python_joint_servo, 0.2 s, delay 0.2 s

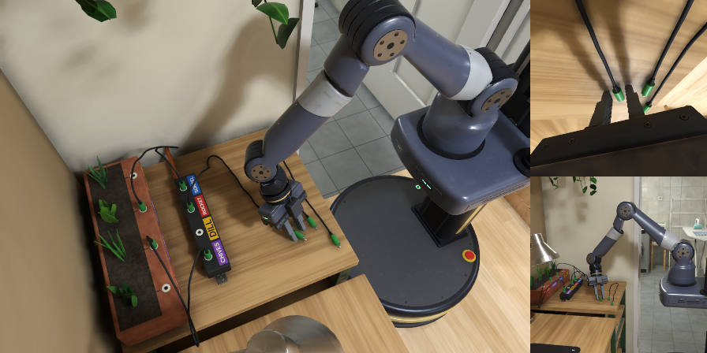R joints 4 60 80 26 59 -140, 504 55 17, -23 39 -89, -87 -49 1, 24. Torso joints 508. Base. Camera 740 435 906, -21 -52 -83, -92 39 0
arm.servo_j([0.066, 1.043, 1.394, 0.456, 1.027, -2.449])
arm.gripper.move(0.024)
torso.move(0.508)
base.move(0.000, 0.000, 0.000)

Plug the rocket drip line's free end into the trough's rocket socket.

arm.servo_j([0.065, 1.050, 1.390, 0.456, 1.024, -2.450])
arm.gripper.move(0.000)
